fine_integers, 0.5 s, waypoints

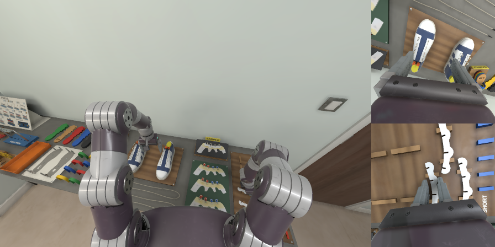R 304 -408 26, -6 -41 -91, -99 13 0, 25. L 455 214 251, 0 0 -100, 0 100 0, 94. Base. Camera 25 1 884, 72 2 -69, 2 -100 0
30368,-40828,2557,18405,-20967,3982,2479,45492,21384,25068,-4,-31400,-1,9400,0,0,0

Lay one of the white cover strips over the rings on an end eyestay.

30390,-40787,2067,18502,-20895,3996,2478,45473,21399,25070,-4,-31408,6,9400,6,8,4
